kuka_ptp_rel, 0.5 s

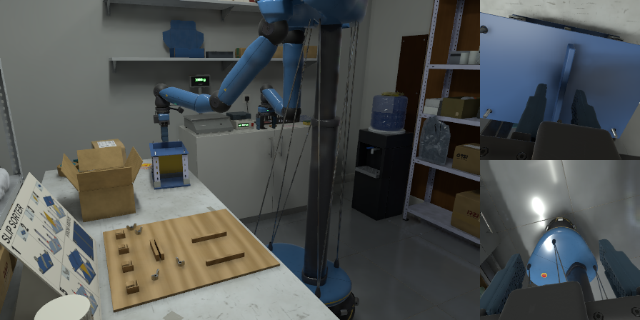R joints 52 -9 121 0 -112 0, 260 -442 187, 0 0 -100, -78 -62 0, 94. L joints -9 34 68 0 -102 44, 625 131 215, 0 0 -100, 58 -82 0, 34. Torso joints 774. Base. Camera -219 1535 573, 30 -91 -28, -95 -31 0

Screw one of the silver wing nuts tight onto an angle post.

R: PTP_REL {A1 0.03, A2 0.03, A3 -0.06, A4 0.01, A5 0.01, A6 -0.03}
L: PTP_REL {A1 9.18, A2 -9.80, A3 19.04, A4 0.00, A5 -8.80, A6 -2.15}
